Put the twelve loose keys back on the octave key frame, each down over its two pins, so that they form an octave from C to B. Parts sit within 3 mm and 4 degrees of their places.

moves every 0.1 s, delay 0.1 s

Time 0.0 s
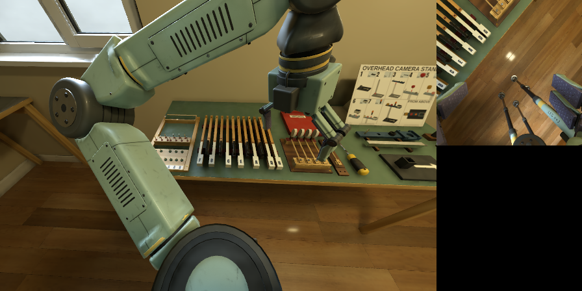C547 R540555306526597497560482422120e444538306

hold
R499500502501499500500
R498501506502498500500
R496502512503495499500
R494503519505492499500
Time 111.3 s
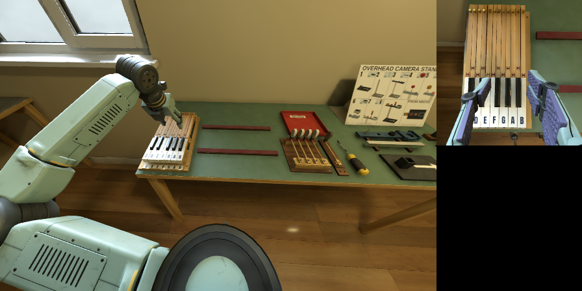C547 R452588367503588547600499495067e410568264

R488485505515500500533
R489487504513500500500
R491489504511500500500
R493491503509500500500
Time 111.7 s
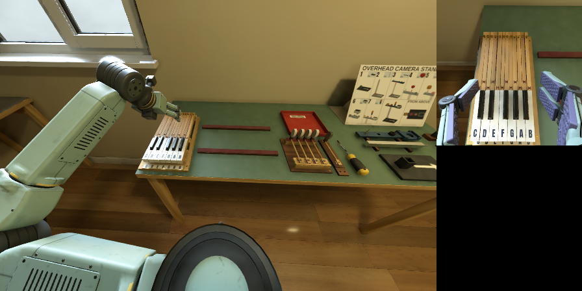C547 R447582369503577563600500495100e409574257

R495494502507500499500
R496496501505500500500
hold
hold
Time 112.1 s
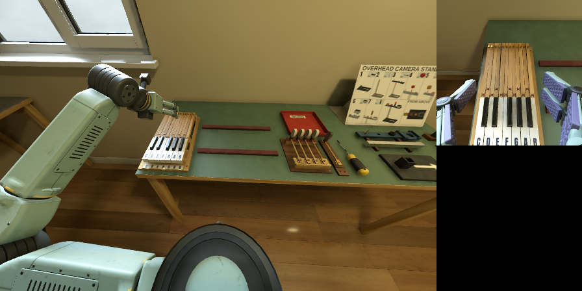C547 R446580369503572569600500495100e409576254

hold
hold
hold
hold
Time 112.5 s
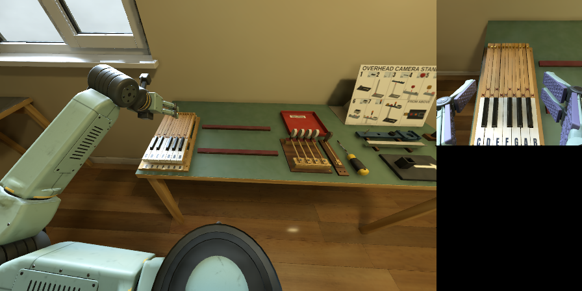C547 R446580369503572569600500495100e409576254

hold
hold
hold
hold
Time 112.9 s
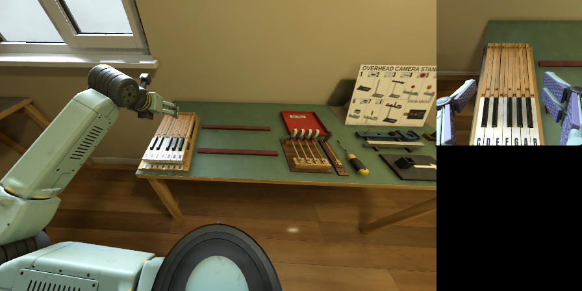C547 R446580369503572569600500495100e409576254

done
